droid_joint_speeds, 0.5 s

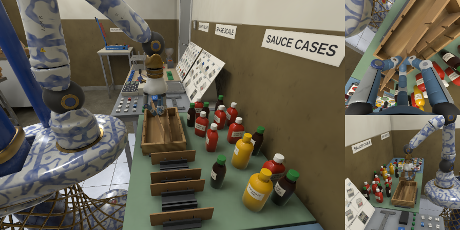R joints -21 0 -28 133 -1 47 1, 354 -41 140, 0 -1 -100, 99 -13 0, 0, tips 0 -9 146, 6 5 145, -6 4 146. Torso joints 528. Base. Camera 180 -561 465, 36 77 -53, 91 -42 0

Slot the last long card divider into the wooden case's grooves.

[-0.12, 0.10, 0.13, 0.00, 0.05, -0.08, 0.55, 1.00, 0.000, 0.000, 0.000, 0.000, 0.000, 0.000, 0.000, 0.000, 0.000, 0.000, 0.000, 0.000, 0.000]
